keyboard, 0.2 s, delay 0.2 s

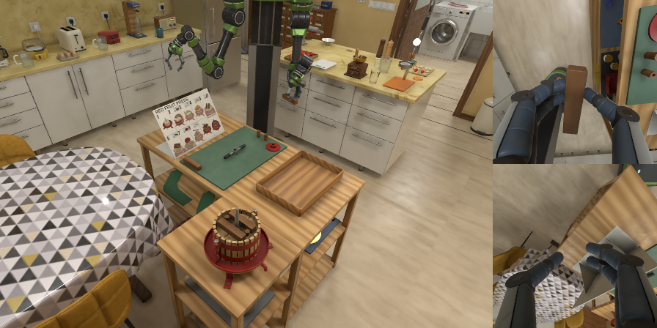R -442 729 1980, -12 98 -13, 99 12 3, 33, tips 0 -26 145, 12 25 146, -12 24 146. L 321 869 1867, 0 100 0, -82 0 -58, 22, tips 0 19 145, 12 -19 146, -12 -19 146. Base. Camera 1844, 1 60 80, 100 -2 0

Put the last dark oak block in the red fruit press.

R> d1 r1 x1 L> d1 x15 B 7 21 3.2
